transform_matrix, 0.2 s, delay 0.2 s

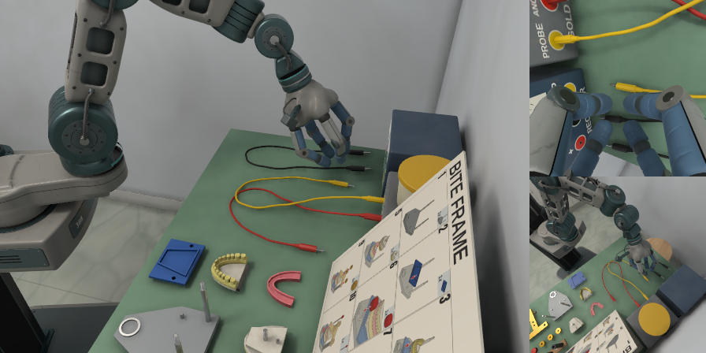R 687 62 71, 45 -19 -87, -30 89 -35, 25, tips 0 -22 158, 22 0 157, 0 22 157, -22 0 157. Base. Camera 533 -683 607, 1 78 -62, 100 -3 -2
matrix: -0.839 -0.304 0.451 0.687 -0.422 0.887 -0.187 0.062 -0.343 -0.347 -0.873 0.071; gripper: 0.025; thumb: 0.000 -0.022 0.158; index: 0.022 0.000 0.157; middle: 0.000 0.022 0.157; ring: -0.022 0.000 0.157
base: 0.000 0.000 0.000

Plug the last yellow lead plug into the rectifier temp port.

matrix: -0.834 -0.311 0.455 0.700 -0.430 0.884 -0.183 0.044 -0.346 -0.348 -0.871 0.033; thumb: 0.000 -0.021 0.158
